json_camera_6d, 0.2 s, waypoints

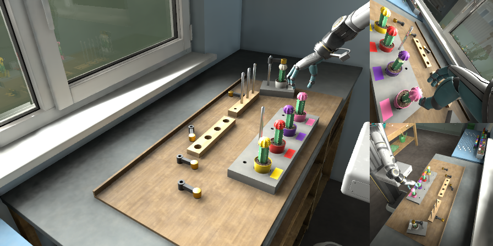R 404 -131 1043, 5 86 52, -99 -4 15, 39, tips 12 14 105, 20 65 105, 5 65 105. Base. Camera 615, -5 -86 -52
{"arm": {"position": [0.404, -0.131, 1.043], "rotation": [-0.147, 0.516, -0.844, -0.988, -0.036, 0.150], "gripper": 0.039, "thumb": [0.012, 0.014, 0.105], "index": [0.020, 0.065, 0.105], "middle": [0.005, 0.065, 0.105]}, "base": [0.000, 0.000, 0.000]}

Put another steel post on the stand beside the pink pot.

{"arm": {"position": [0.370, -0.175, 1.065], "rotation": [-0.322, 0.502, -0.803, -0.945, -0.129, 0.299], "gripper": 0.032, "thumb": [0.013, 0.018, 0.105], "index": [0.020, 0.063, 0.105], "middle": [0.005, 0.063, 0.105]}, "base": [0.000, 0.000, 0.000]}
